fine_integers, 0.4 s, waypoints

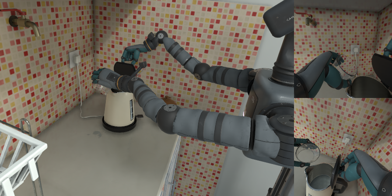R 650 -316 295, 22 36 -90, 98 -8 21, 5, tips 14 33 124, 15 61 125, 7 45 63, -10 43 56, -22 42 51. L 683 -167 264, 50 -62 -61, -84 -17 -51, 64, tips 17 -7 124, 20 -86 125, 4 -86 125, -13 -88 121, -27 -86 109. Camera 262 645 635, 24 -87 -44, -95 -30 8
65032,-31635,29505,-21307,-20549,-6387,476,1421,3313,12385,1547,6108,12491,670,4469,6289,-1033,4251,5607,-2195,4197,5101,68286,-16691,26431,19201,-19630,13468,6374,1734,-742,12413,2039,-8593,12487,378,-8640,12512,-1287,-8815,12149,-2735,-8553,10929

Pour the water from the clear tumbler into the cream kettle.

65055,-31608,29526,-21341,-20506,-6427,0,1954,3964,12263,1573,5436,12293,666,4481,6297,-1052,4272,5589,-2137,4160,5092,68852,-11916,23670,17942,-13400,13119,4876,1737,-4331,11717,2050,-6811,12326,408,-7486,12330,-1195,-8304,12139,-2705,-8486,10940
